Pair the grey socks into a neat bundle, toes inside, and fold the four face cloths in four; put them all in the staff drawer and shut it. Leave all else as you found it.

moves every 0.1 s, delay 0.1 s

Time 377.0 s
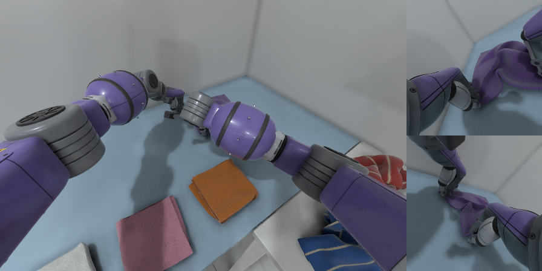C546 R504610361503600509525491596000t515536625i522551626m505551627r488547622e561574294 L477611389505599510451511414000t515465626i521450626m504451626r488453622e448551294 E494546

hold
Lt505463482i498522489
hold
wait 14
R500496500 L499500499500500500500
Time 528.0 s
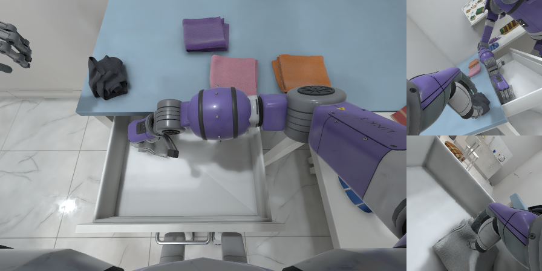C569 R457637298496598519400497494026t515528624i521571625m504567625r488564621e556575289 L407569313526597504404526486034t515478624i521429625m504429625r488428622e378527239 E500569

R504479493498500500500t500492501i500502500m500506500r500509500e507491506
R506477491496501501500t500490501i500504500m500509500r500511500e510491506
R508477489496502502500r500510500e513494503
R510477488495502502500t500496500
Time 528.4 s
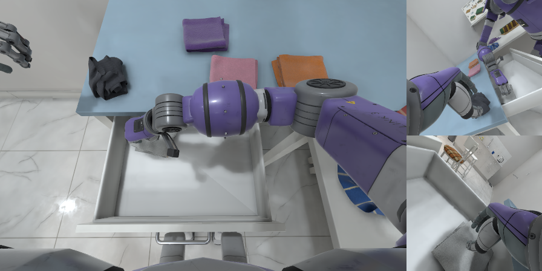C569 R459628295495599515400496495038t515521625i521574626m504573625r488573621e560572291 L407569313526597504404526486034t515478624i521429625m504429625r488428622e378527239 E500569

R511478488495502502500
R512479488495501502500
R513480491496502502500
R514479493496502502500
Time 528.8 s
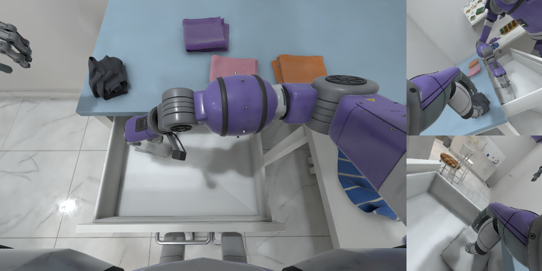C569 R464619289492599509400492498042t515519625i521575626m504576625r488576621e567570291 L407569313526597504404526486034t515478624i521429625m504429625r488428622e378527239 E500569

R514480493497503502500
R514480494498503502500
R516481494498503502500
R517481495498503502500
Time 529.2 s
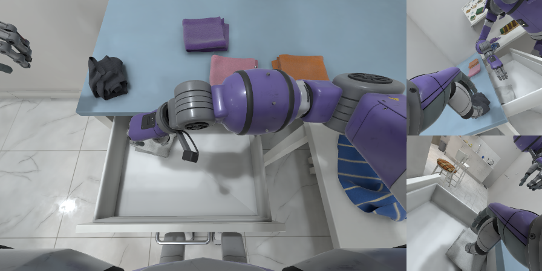C569 R470610287489599506401489503042t515519625i521575626m504576625r488576621e575568290 L407569313526597504404526486034t515478624i521429625m504429625r488428622e378527239 E500569

R518482495498503502500
R519481496499503502500
R520482497499503502500
R521483497498503502500
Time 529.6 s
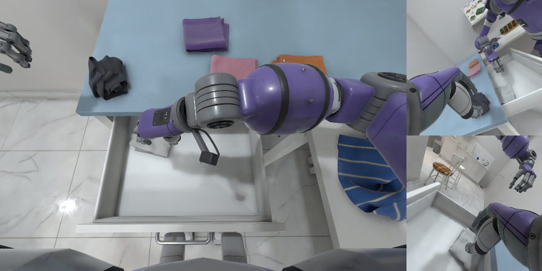C569 R478602284486599504401485507042t515519625i521575626m504576625r488576621e584565288 L407569313526597504404526486034t515478624i521429625m504429625r488428622e378527239 E500569

R520484498498503501500
R517487499499503501500
R513490500499502501500e515490496
R510493499499501501500e511491498
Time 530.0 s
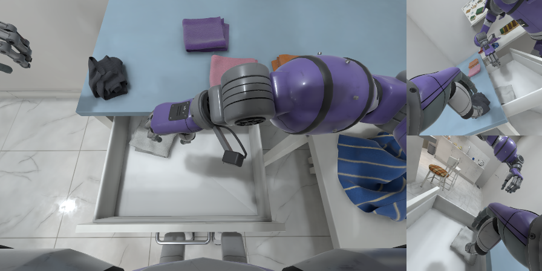C569 R486595284484599503402483512042t515519625i521575626m504576625r488576621e592561285 L407569313526597504404526486034t515478624i521429625m504429625r488428622e378527239 E500569

R505497500
hold
hold
hold
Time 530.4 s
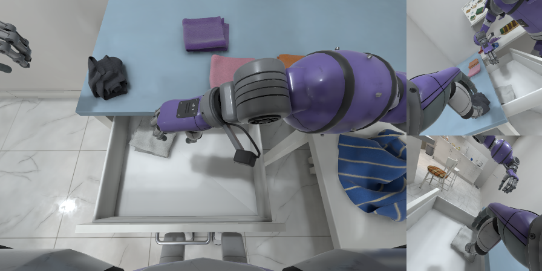C569 R488594284483599503402483513042t515519625i521575626m504576625r488576621e594559285 L407569313526597504404526486034t515478624i521429625m504429625r488428622e378527239 E500569

R506496502t500504500i500497500m500497500r500497500
R513492505t500506500i500495500m500495500r500495500
R520489508t500506500i500495500m500495500
R527485511500499501500t500501500i500499500m500499500r500495500
